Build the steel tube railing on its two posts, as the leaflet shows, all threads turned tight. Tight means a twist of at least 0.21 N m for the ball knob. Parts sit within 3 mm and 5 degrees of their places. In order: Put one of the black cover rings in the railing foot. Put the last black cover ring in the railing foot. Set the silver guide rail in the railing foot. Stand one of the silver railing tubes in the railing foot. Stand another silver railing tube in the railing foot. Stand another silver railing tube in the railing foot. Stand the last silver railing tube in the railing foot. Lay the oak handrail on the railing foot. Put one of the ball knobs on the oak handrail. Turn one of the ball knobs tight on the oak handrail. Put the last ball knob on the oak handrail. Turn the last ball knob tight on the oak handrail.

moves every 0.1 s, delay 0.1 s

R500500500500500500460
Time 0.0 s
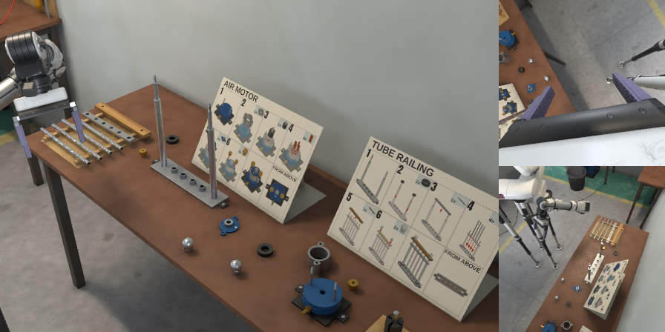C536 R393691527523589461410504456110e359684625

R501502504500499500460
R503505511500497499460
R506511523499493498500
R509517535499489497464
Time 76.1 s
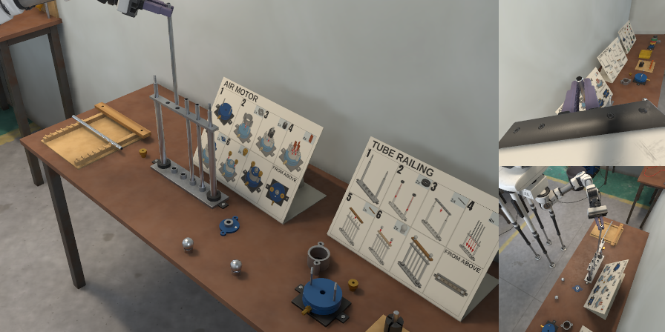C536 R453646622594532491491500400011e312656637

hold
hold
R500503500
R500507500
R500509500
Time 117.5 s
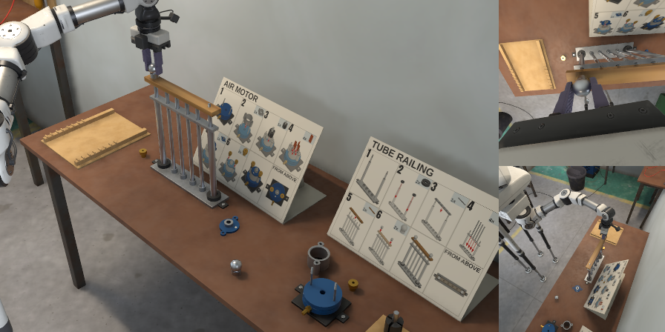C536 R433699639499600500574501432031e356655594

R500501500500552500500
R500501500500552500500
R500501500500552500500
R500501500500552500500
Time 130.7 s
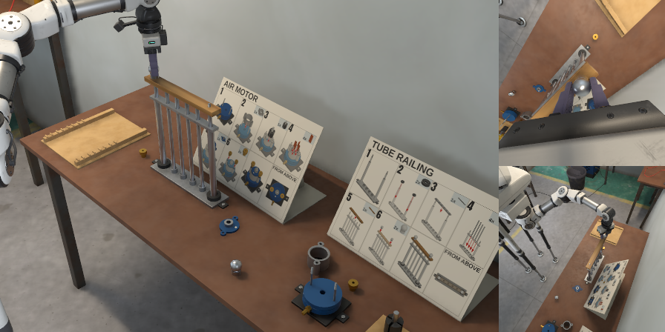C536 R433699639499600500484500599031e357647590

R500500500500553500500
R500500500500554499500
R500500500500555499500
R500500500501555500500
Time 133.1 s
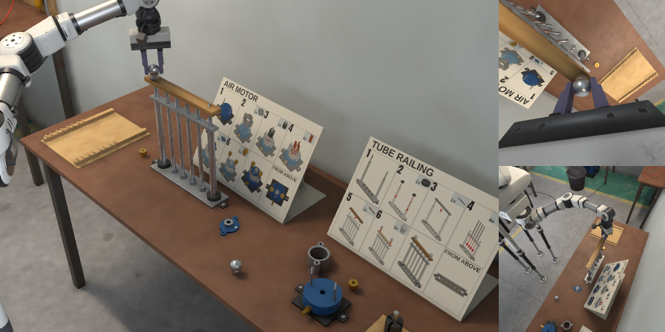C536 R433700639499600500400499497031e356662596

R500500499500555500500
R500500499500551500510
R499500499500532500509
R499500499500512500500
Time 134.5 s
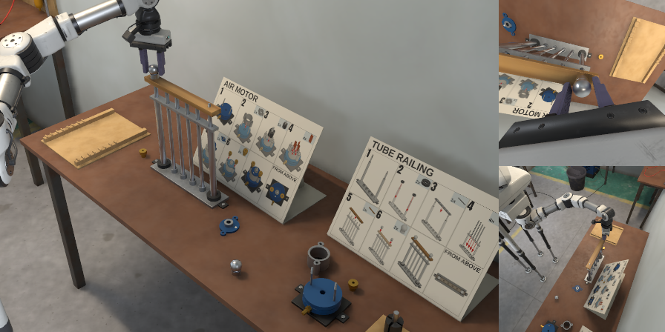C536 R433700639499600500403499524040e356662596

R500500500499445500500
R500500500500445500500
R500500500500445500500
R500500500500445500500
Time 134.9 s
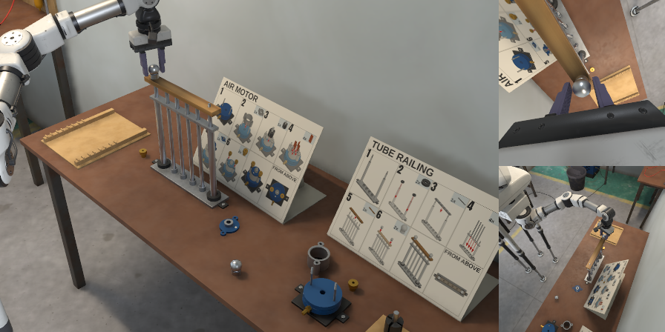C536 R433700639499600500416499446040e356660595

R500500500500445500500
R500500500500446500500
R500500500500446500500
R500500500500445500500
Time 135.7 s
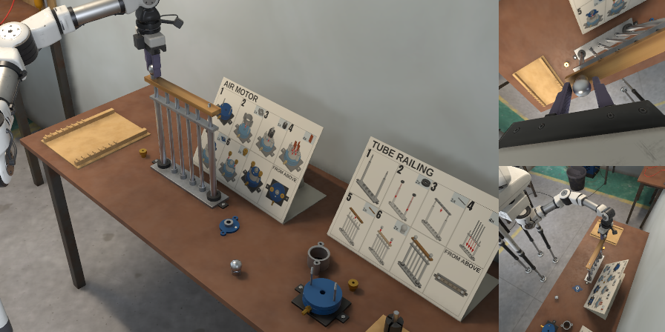C536 R433700639499600500559501419040e356654594

R500500500500445500500
R500500500500445500500
R501499500500446500500e500497498
R500500500500446500500e499501500
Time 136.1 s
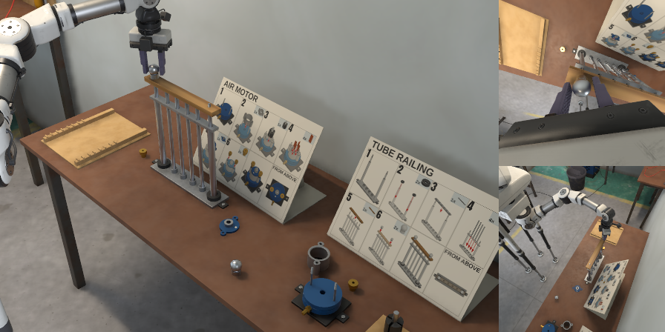C536 R433700639499600500599501488040e356651592

R500500500500445500500
R500500500500445500500e500500500
R500500500500445500500e500504502
R500501500499445500500
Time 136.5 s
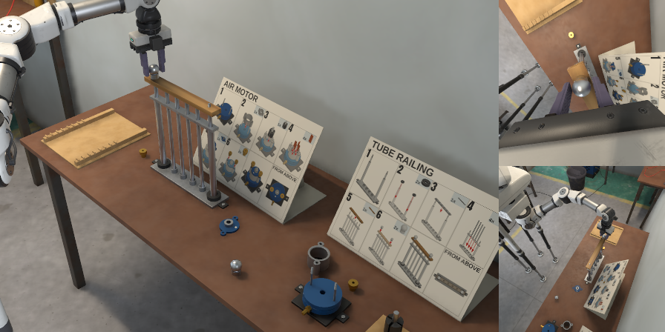C536 R433700639499600500577501563040e356651592

R500501500499445500500
R500499500500445500500
R500499500500449500500
R500500500500468500500
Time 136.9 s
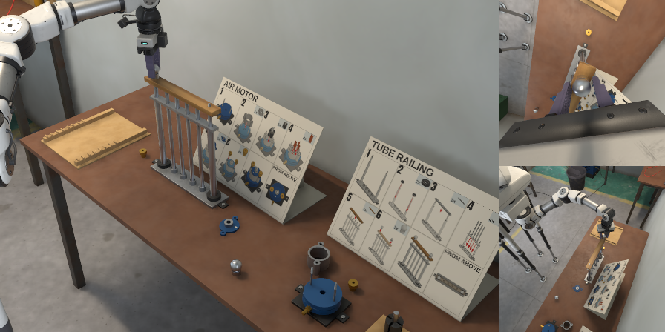C536 R433700639499600500507500600040e357649591

hold
hold
R500500500500500500480
hold
hold
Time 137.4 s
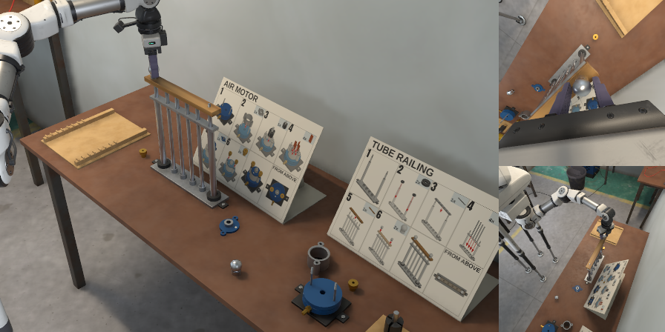C536 R433700639499600500478500598040e357647591

hold
hold
hold
R500500499500504500500
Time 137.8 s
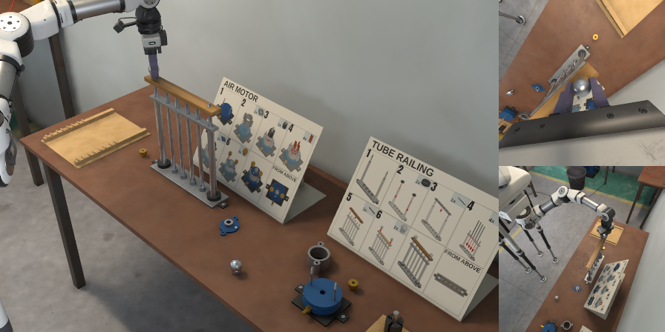C536 R433700639499600500478500598031e357647591

R500500499500523500500
R500500500500543500500
R500500500500553500500
R500500500500555500500
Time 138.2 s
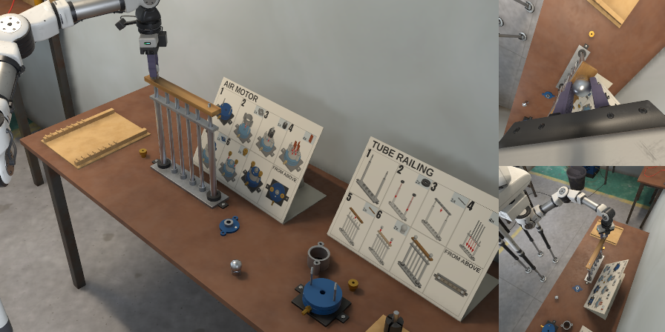C536 R433700639499600500510500599031e357649591

R500500500500555500500
R500500500500555500500
R500500500500555499500
R500500500500555499500
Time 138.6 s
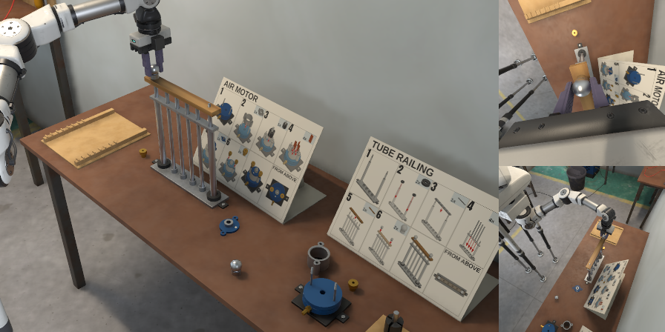C536 R433700639499600500585501552031e356654593

R500500500500554499500
R500500500500554499500
R500500500500555499500
R500500500500555499500
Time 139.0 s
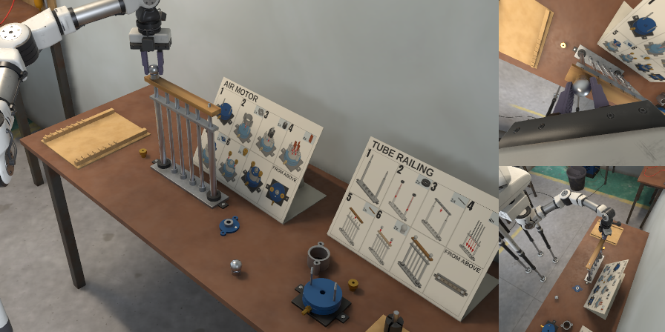C536 R433700639499600500599501484031e356656594

R500500500500555499500
R500500500500555499500
R500500500500555499500
R500500500500555500500
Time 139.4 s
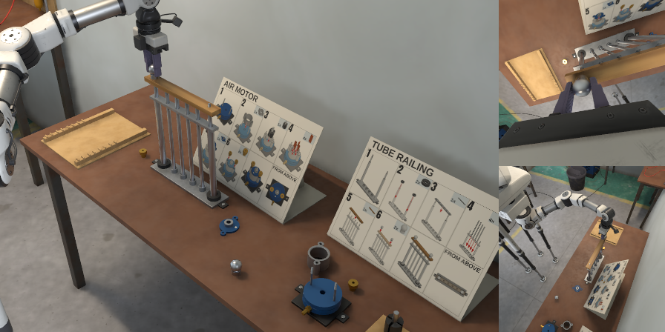C536 R433700639499600500548501412031e356659595

R500500500500555500500
R500500500500555500500
R500500500500555500500
R500500500500555500500
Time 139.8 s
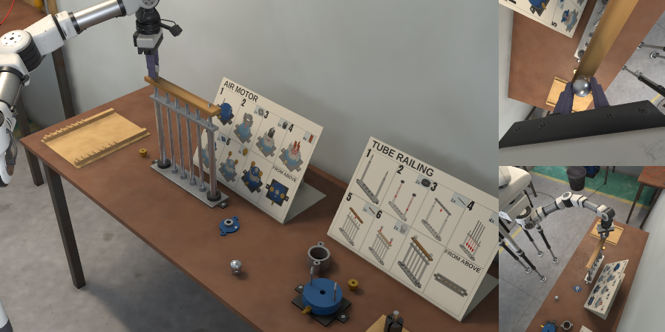C536 R433700639499600500478500402031e356661596

R500500500500555500500
R500500500500555500500
R500500500500555500500e500498499
R500500499500555500500e499493498
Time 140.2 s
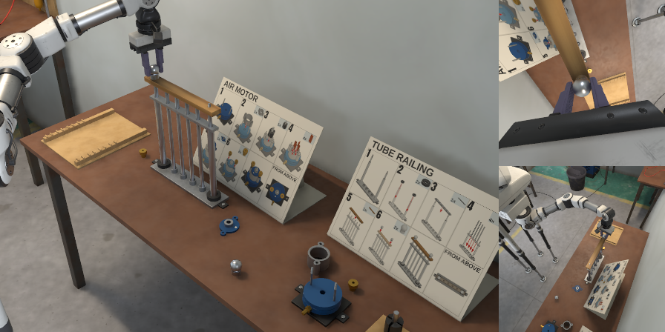C536 R433700639499600500409499458031e356663596

R500500499500555500500
R500500499500555500500
R500500500500555500500
R500500500500551500510
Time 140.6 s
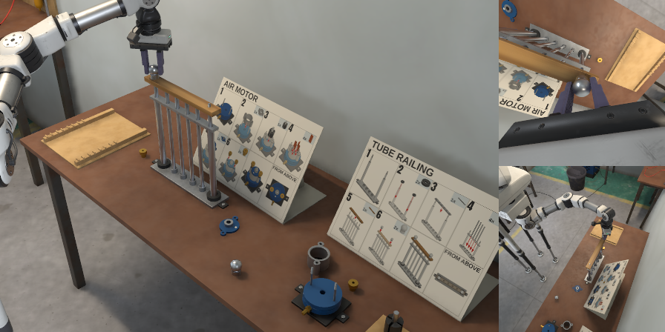C536 R433700639499600500404499527031e356662596

R499500500500532500509
R499500500500512500500
hold
hold
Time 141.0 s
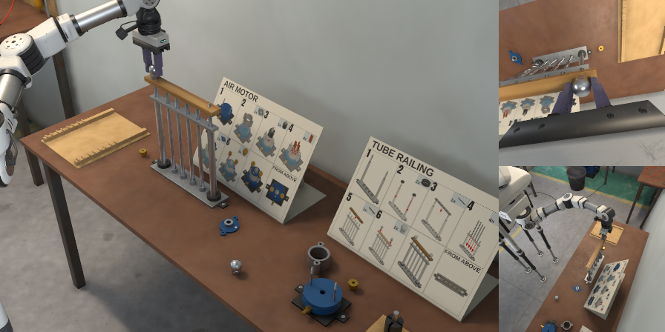C536 R433700639499600500428499570040e357664596

hold
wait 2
R500499499500477500500
R501499499500455500500
R500500500500446500500
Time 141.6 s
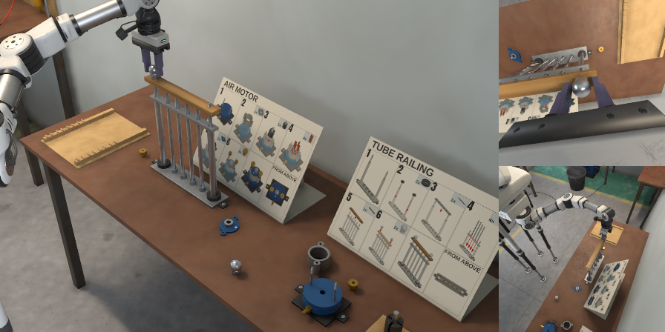C536 R433700639499600500414499552040e356663596

R500501501500445500500
R500500500500445500500
R500500500500445500500
R500500500500445500500
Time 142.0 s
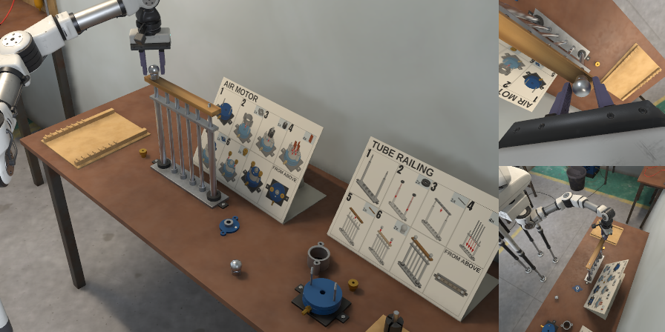C536 R433700639499600500401499483040e356661596

R500500500500445500500
R500500500500445500500
R500500500500445500500
R500499500500446499500
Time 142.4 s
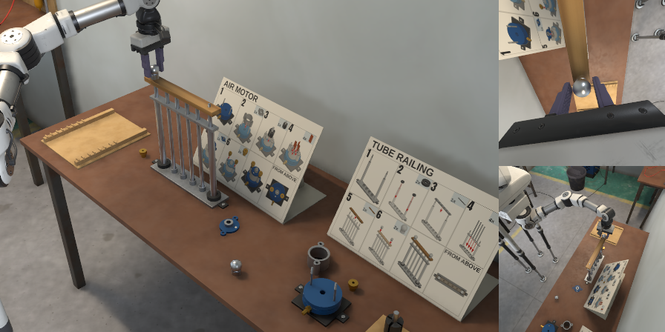C536 R433700639499600500453500412040e356658595

R500500500500446499500
R500500500500445500500
R500500500499445500500
R500500500500445500500
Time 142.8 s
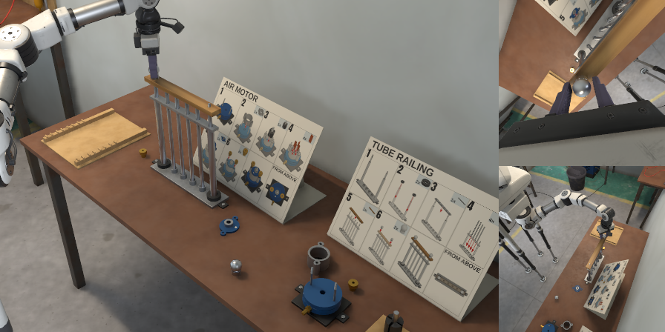C536 R433700639499600500522501402040e356656594

R500500500500445500500
R500500500500445500500
R500500500500445500500
R500500500500446500500
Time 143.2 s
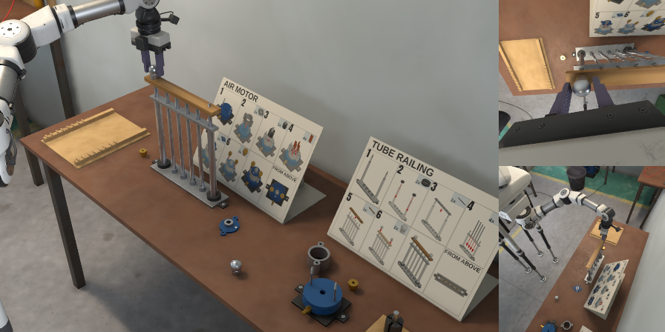C536 R433700639499600500586501449040e356653593

R501500500500446500500
R500500500499445500500e500502501
R500499500500445500500
R500500500500445500500e500500500
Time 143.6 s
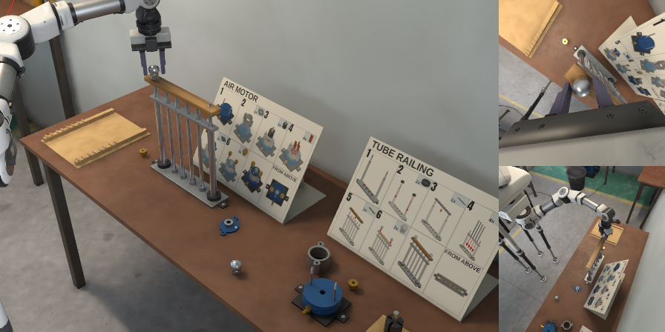C536 R433700639499600500596501528040e356651592

R500500499500445500500e500504502
R500500500499445500500
R500500501499445500500
R500500500500445500500
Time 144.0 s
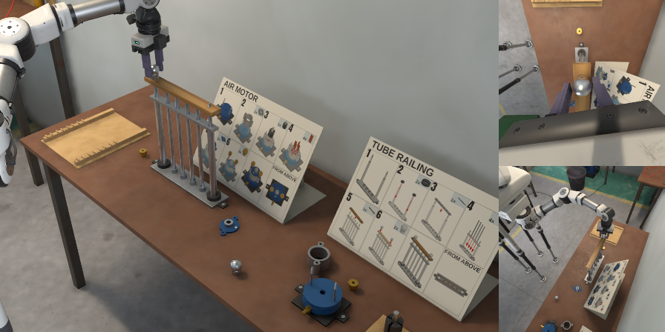C536 R433700639499600500536500593040e356650592

R500500499500449500500
R500500500500468500500
hold
hold
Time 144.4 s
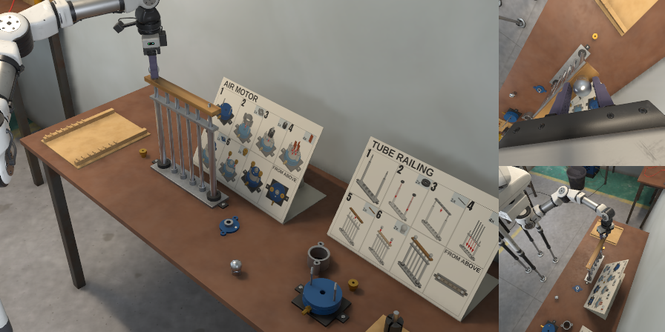C536 R433700639499600500480500598040e356647591

R500500500500500500480
hold
hold
hold
hold
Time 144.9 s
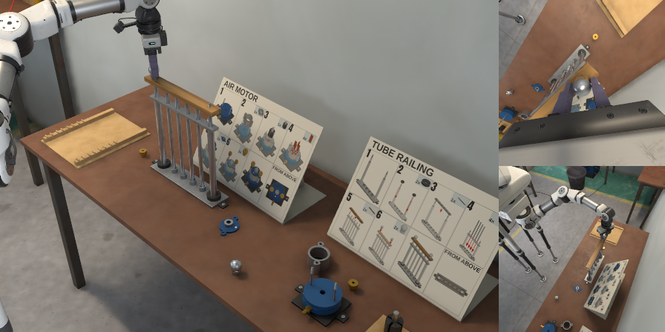C536 R433700639499600500478499598031e357647590

hold
R500500499500504500500
R500500499500522500500
R500500499500541500500
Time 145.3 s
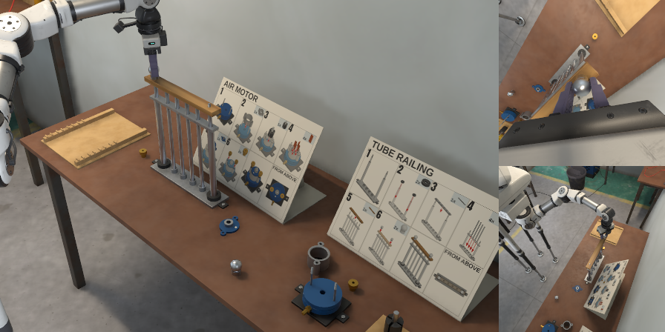C536 R433700639499600500484500599031e357647591

R500500500500551500500
R500500500500553500500
R500500500500552500500
R500500500500552500500
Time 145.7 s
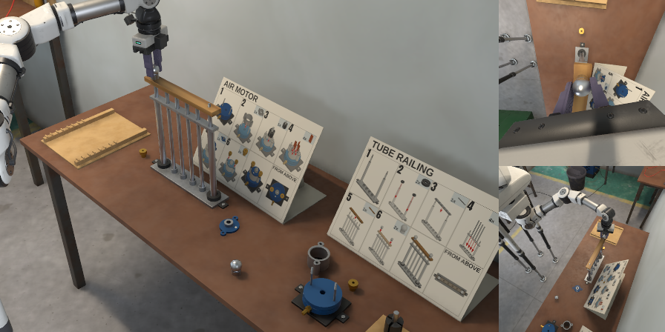C536 R433700639499600500555500584031e356651592

R500500500500552500500
R500500500500553500500
R500500500500553500500
R500500501500552500500
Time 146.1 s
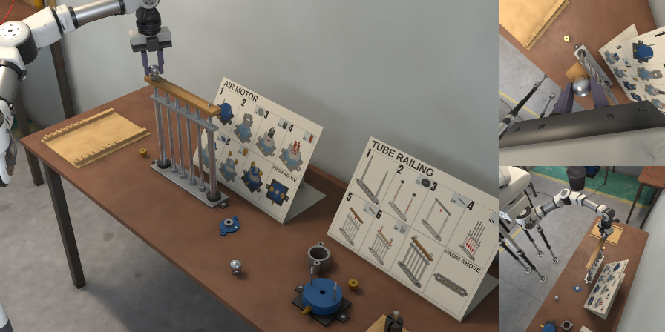C536 R433700639499600500598501521031e356654593

R500500501500552500500
R500500501500553499500
R500500501500553499500
R500500501500552499500
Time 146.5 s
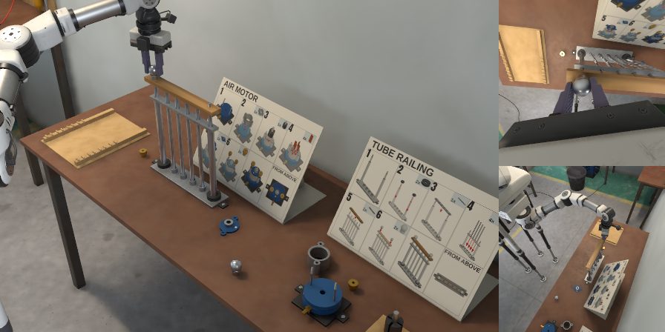C536 R433700639499600500584501446031e356657595

R501500500500552499500
R501500500500552499500
R501500500500553499500
R500500500500553499500
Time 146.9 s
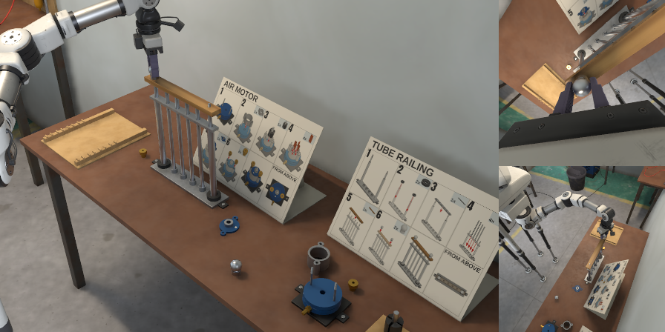C536 R433700639499600500523500403031e356660595

R500500500500552500500
R500500500500552500500
R500500500500553500500
R500500500500553500500
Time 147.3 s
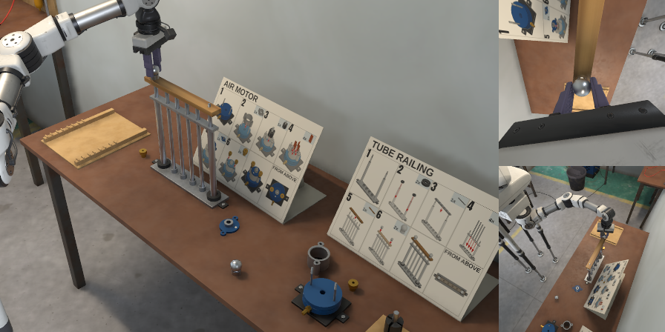C536 R433700639499600500448500415031e356662596

R500500500500552500500
R500500499500552500500e499496499
R500500499500553500500
R500500499500551500500
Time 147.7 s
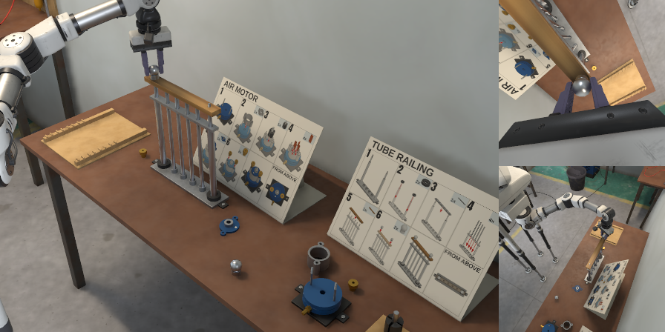C536 R433700639499600500403499475032e356662596

R500500500500541500500
R500500500500528500500
R500500500500517500500
R500500500500510500500
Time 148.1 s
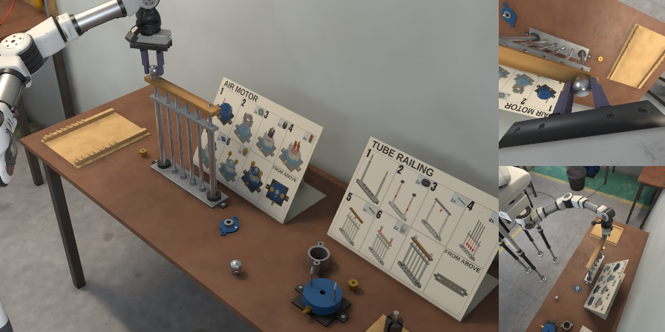C536 R433700639499600500404499527031e356663596

R500500500500506500500
hold
hold
R499500499500501500515
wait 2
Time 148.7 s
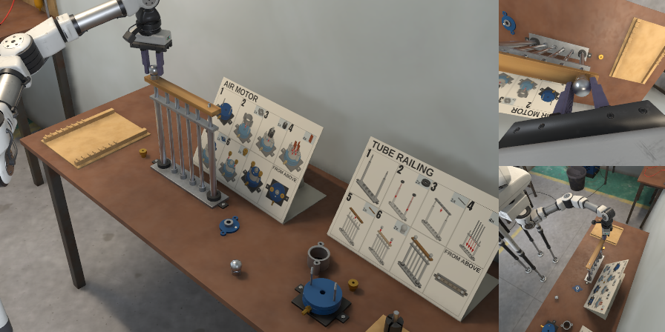C536 R433700639499600500405499533031e356663596

hold
hold
R500500500
hold
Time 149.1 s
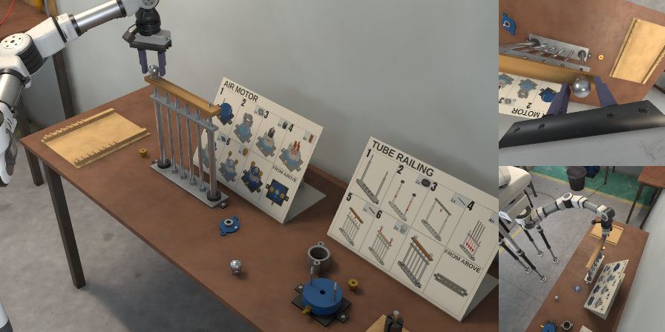C536 R433700639499600500406499533046e356663596

hold
hold
R500491500
R501482498500500500512
R503480489
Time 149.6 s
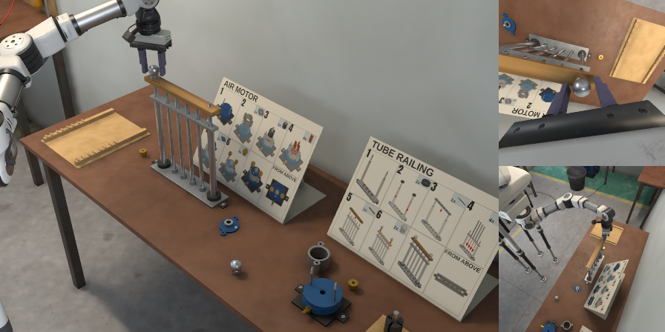C536 R433699639499600500406499533046e357663596

R505486479500499500500
R508498466500497500500
R511510455500497500500e489499499
R513516451500497500500
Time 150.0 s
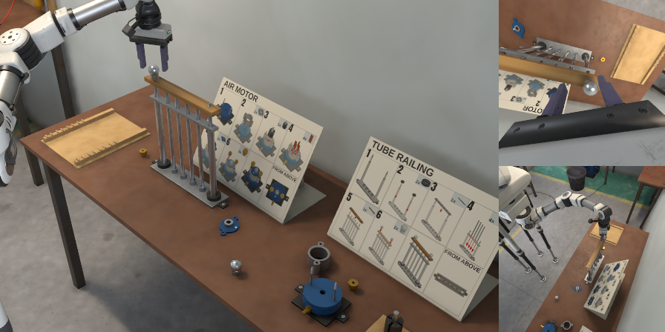C536 R435693630499600500405499531058e356660595

R514518452499496500500
R516520453499496500500
R517521454499495500500
R519522456499494500500
